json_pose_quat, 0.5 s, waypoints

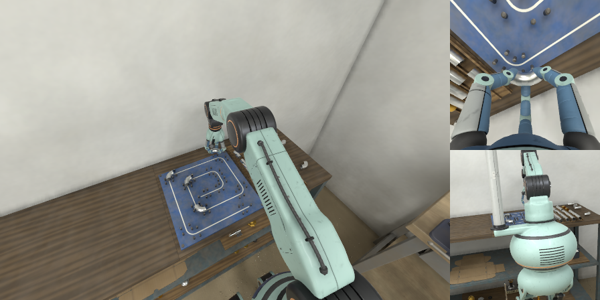R 649 -82 867, 2 0 -100, 90 43 2, 25, tips 0 -21 147, 20 11 148, -15 11 146. Base. Camera 44 173 1529, 63 -32 -71, -45 -89 0
{"arm": {"position": [0.649, -0.082, 0.867], "rotation": [0.009, 0.535, 0.845, 0.005], "gripper": 0.025, "thumb": [0.000, -0.021, 0.147], "index": [0.020, 0.011, 0.148], "middle": [-0.015, 0.011, 0.146]}, "base": [0.000, 0.000, 0.000]}

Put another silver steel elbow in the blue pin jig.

{"arm": {"position": [0.634, -0.101, 0.857], "rotation": [-0.001, 0.593, 0.805, 0.001], "gripper": 0.010, "thumb": [0.000, -0.013, 0.144], "index": [0.010, 0.003, 0.142], "middle": [-0.011, 0.007, 0.144]}}
